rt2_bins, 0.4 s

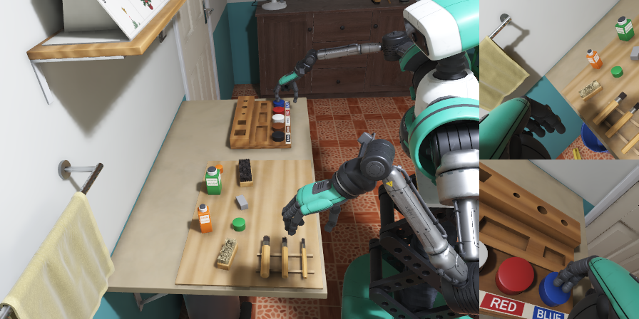R 550 -544 57, -1 1 -100, 99 -11 -1, 60, tips 15 9 125, 24 85 126, 6 84 126, -10 40 66, -21 39 60. L 331 421 262, 0 -1 -100, -100 2 0, 48, tips 16 -17 124, 21 -75 126, 4 -87 125, -12 -87 122, -27 -88 109. Base. Camera 286 1014 857, 26 -77 -58, -96 -26 -8

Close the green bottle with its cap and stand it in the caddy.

0 130 168 165 128 121 127 92 128 128 128 128 125 127 127 124 127 128 128 128 128 128 128 128 128 128 128 128 128 0 128 144 127 128 114 128 128 112 128 128 113 128 128 116 123 128 128 128
